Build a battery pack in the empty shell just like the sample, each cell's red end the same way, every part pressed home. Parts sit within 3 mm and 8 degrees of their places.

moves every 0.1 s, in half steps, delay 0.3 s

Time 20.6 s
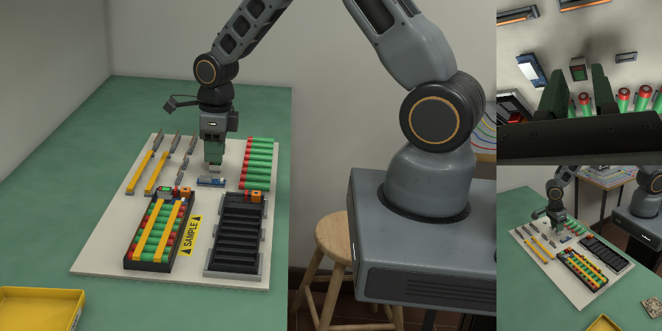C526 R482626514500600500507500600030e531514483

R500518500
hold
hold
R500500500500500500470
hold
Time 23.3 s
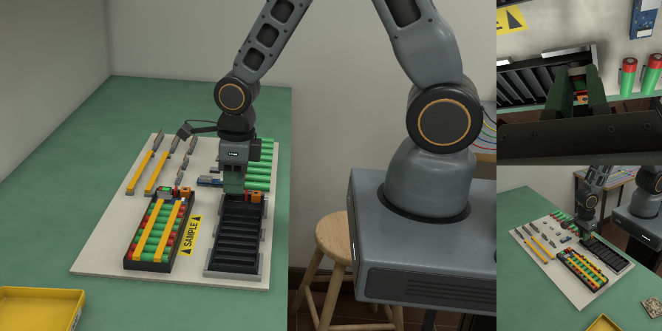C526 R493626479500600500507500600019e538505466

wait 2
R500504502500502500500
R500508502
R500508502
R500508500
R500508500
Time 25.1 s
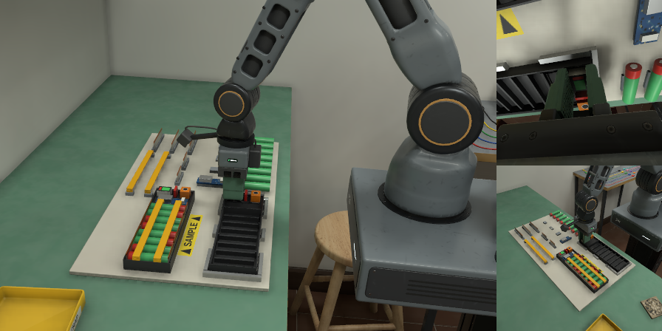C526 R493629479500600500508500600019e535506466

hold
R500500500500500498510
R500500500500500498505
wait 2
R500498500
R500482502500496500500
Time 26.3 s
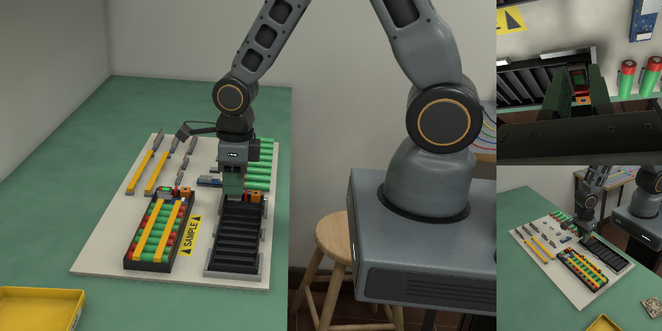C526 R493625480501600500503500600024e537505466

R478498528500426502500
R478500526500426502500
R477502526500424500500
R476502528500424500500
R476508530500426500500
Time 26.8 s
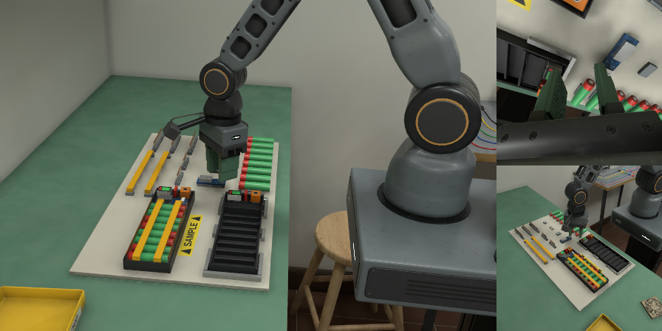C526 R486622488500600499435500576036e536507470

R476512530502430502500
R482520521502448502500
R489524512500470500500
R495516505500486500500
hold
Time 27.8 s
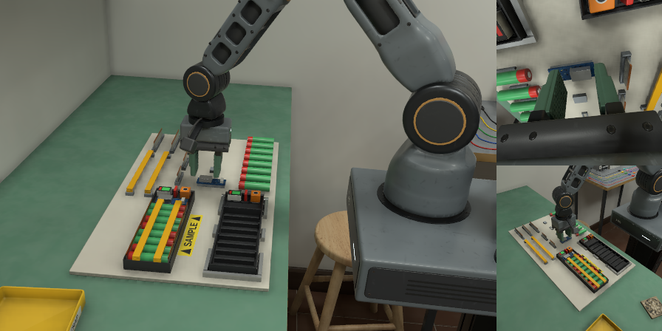C526 R478627497499600500400499508036e529513475

R498508500
hold
hold
R500500500500500500464
hold
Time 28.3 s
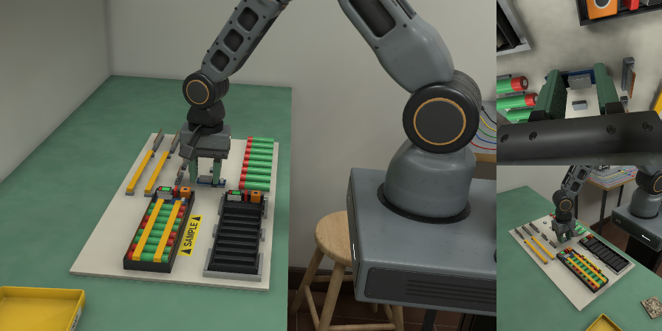C526 R478630497499600500400499508036e527515475

hold
hold
hold
hold
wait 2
R502482498
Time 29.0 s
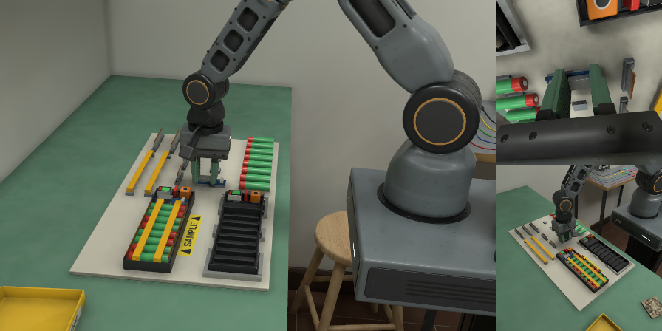C526 R478630497499600500400499508025e527515475

R505466493
R518458473
R534462450
R547476430
R552492421
R550502424
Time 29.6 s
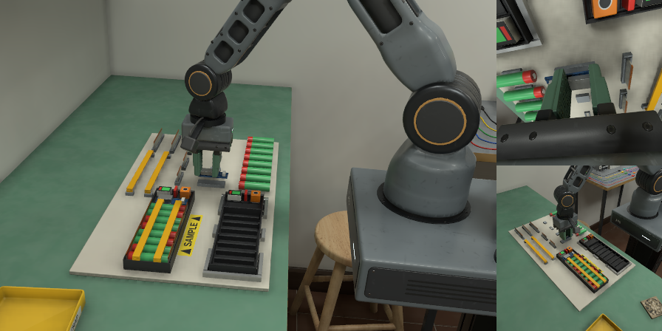C526 R481623492499600500400499508025e534508471

R544506433
R529510455
R517514477
R506512491
hold
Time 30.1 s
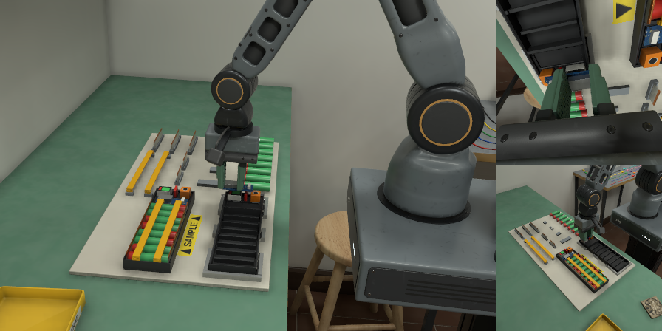C526 R494622473499600500400499509025e541502462

R500500500
hold
R500500500
R498506500
R498512500502500500500
R498514500
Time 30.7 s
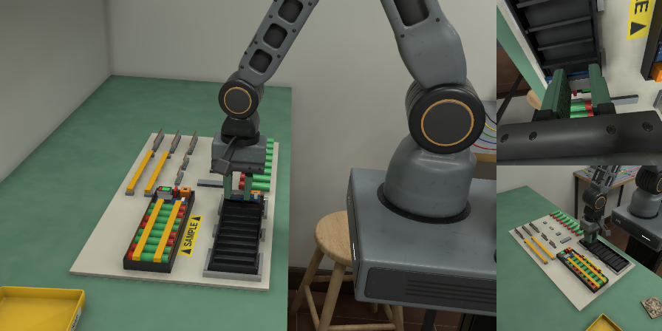C526 R495624471500600500400500509025e540503462

R500514500
R500512500
R500508500
R500508500
R500508500
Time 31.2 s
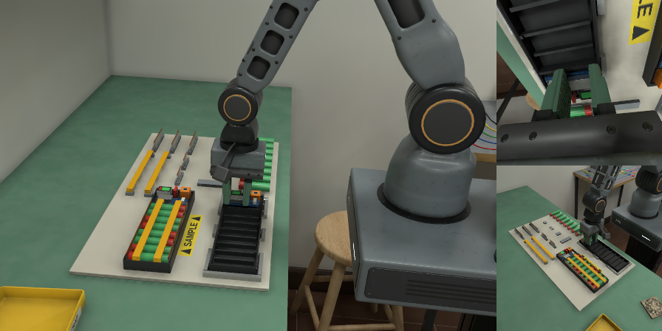C526 R494628471499600501400499509025e537505462

R500510500
R500514500
R500516500
R500516500
R500516500
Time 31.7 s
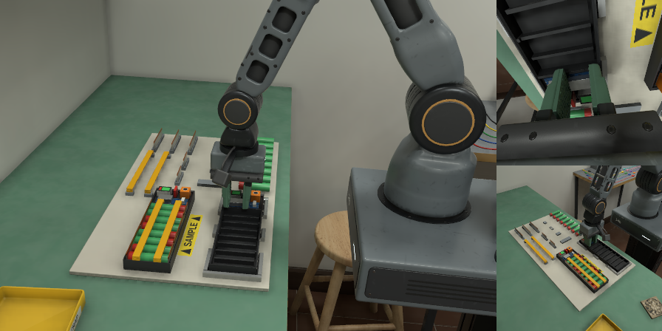C526 R494629471499600501400499508025e535505462

R500514500
R500504500
R500496500
R500494500
hold
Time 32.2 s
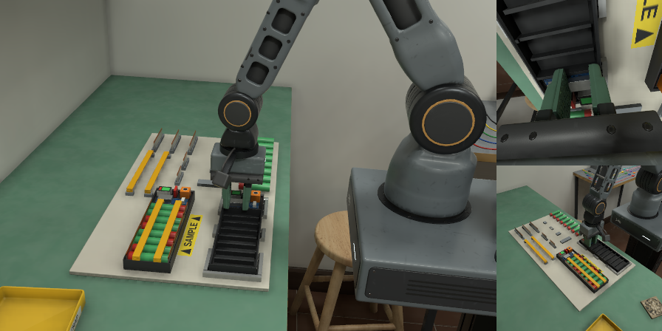C526 R494629471499600501400499508025e535506462

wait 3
R500500500500500500510
R500500500500500500506
hold
hold
R500496500
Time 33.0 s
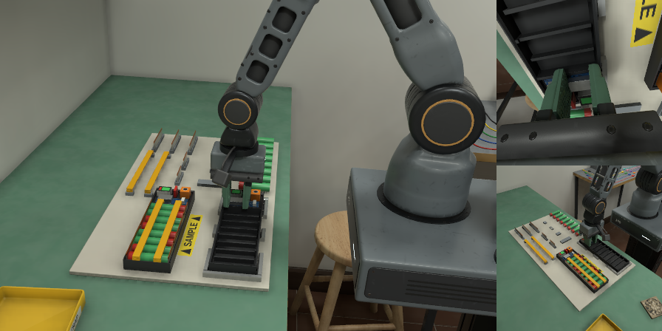C526 R494629471499600501400499508025e536505462

R502484502
R504472509500500500540
R512470531500500500540
R520476555498500500540
R524486572498498500540
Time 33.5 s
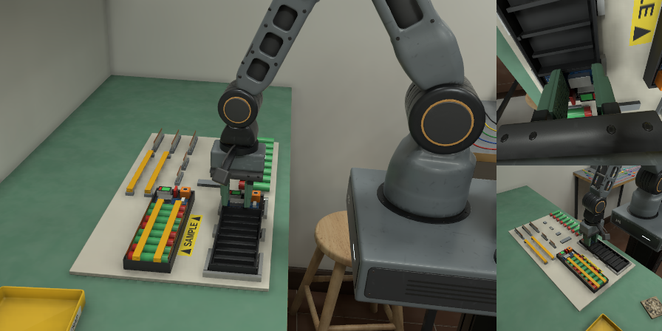C526 R495626471499600501400499508031e539503462

R529496579500498500540
R526508574500500500536
R522516562
R513522539
R505524517
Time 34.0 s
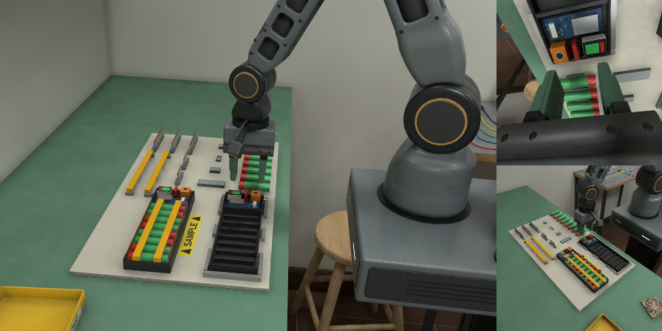C526 R501622489499600500400499508052e544502470

R501516504
hold
hold
hold
R500508500
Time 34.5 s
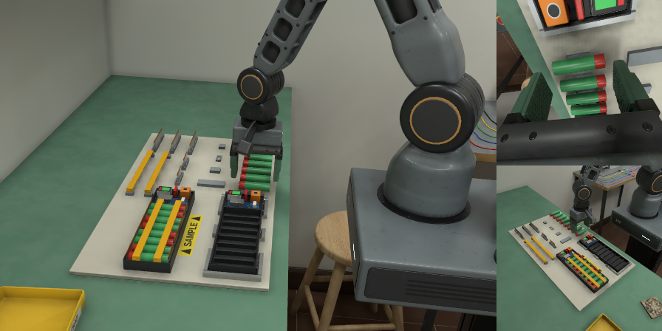C526 R503627496499600500400499508075e542504474

R500516502498500500500
R500518502
R500514500
hold
R498502500
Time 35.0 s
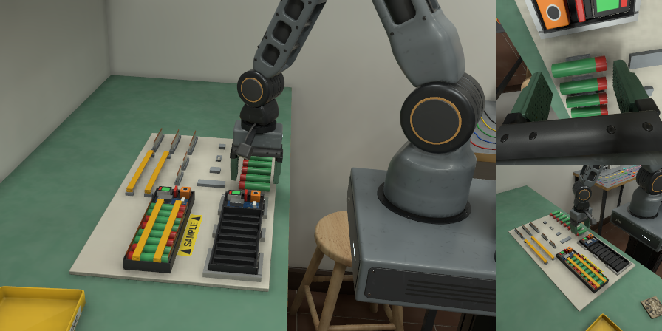C526 R504629496499600499400499508075e540506475

R498500500500500500460
R500500500500500500460
R500500500500500500460
R500500500500500500460
R500500500500500500460
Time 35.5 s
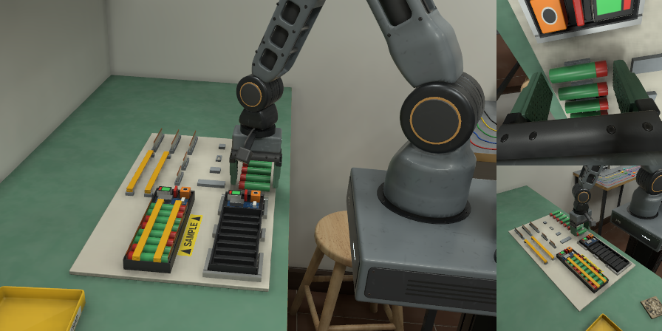C526 R503631496500600499400500508075e539506476

R500500500500500500490
R500500500500500500490
R500500500500500500490
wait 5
R500482500500502500500
R498466498500512500500
R500462492500538500500
R497466485500564500500
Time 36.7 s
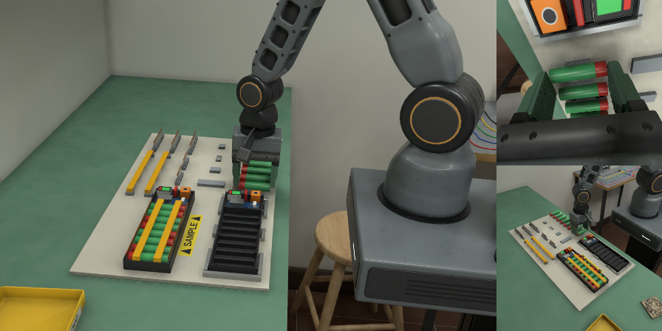C526 R504630496500600499400500508064e540505475

R496474479500576500500
R495482475500578500500
R493488472500578500500
R495492473500578500500
R495496475500578500500
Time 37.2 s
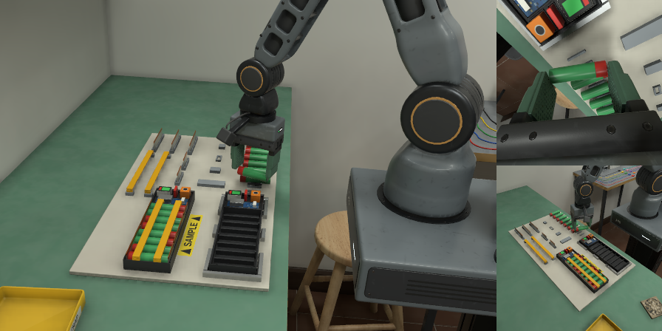C526 R503621492499600500417499555064e546501470

R495498475500578500500
R495500475498578500500
R495500475500578502500
R495500475500578502500
R495498475500578500500
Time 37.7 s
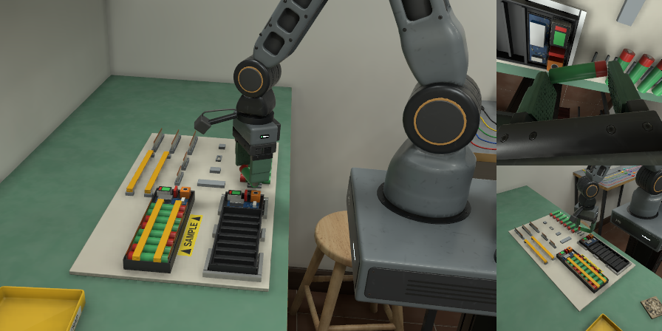C526 R501620485499600501477499597064e546500466

R495500475498576500500
R495500475500576500500
R495500473500578500500
R495500473500578502500
R496502471500578502500
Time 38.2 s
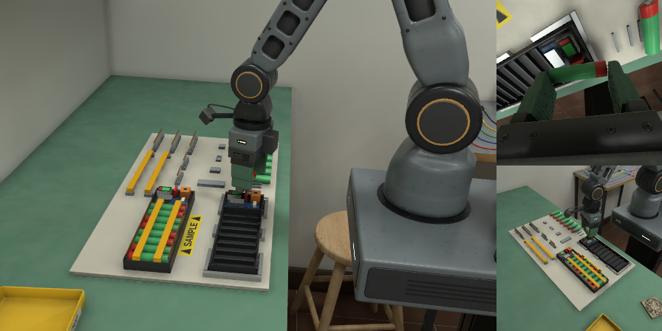C526 R500620477499600501550500587064e546500463

R494504470498578500500
R494506468498578500500
R494510468500574500500
R496518477500556500500
R496524487500534500500
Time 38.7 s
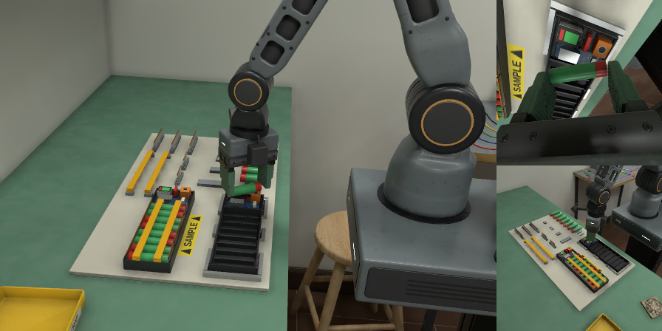C526 R498620469500600500596500529064e545500460

R499516494500516502500
hold
hold
hold
R498506500498500498500
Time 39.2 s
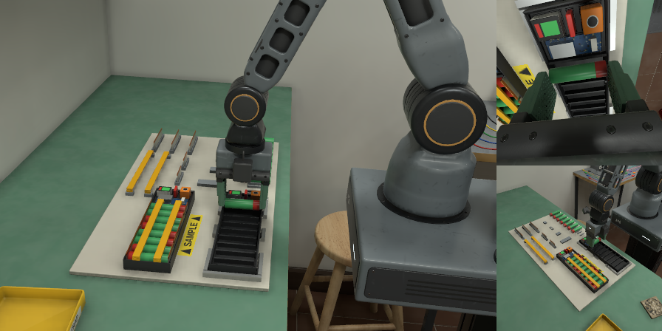C526 R497625464499600501600501492064e541502459

R498510500
R498514500
R500512500
R500510500
R500510500
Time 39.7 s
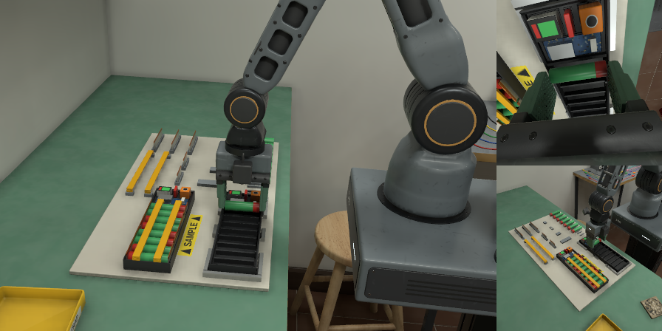C526 R497626464500600500600500492064e539503459

R500508500
hold
hold
R500500500
hold
